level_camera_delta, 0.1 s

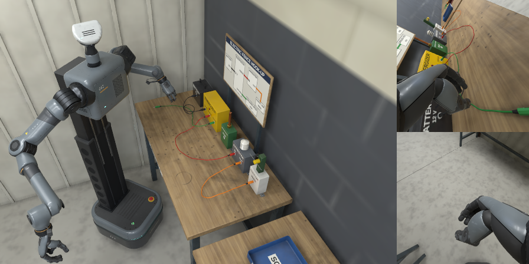R -592 1284 628, 57 82 8, -64 50 -59, 23, tips 17 27 123, 25 66 125, 6 67 124, -13 40 67. L -200 1288 1750, 19 95 25, -61 -8 79, 24, tips 16 -26 123, 25 -66 125, 6 -67 124, -13 -40 67. Base. Camera 2246, 0 68 74, 100 1 0

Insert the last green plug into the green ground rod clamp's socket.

R500500500500500500499t500500500i500500500m500500500r500501500 L482511510507517507500t500501500i500500500m500500500r500500499 B500500500
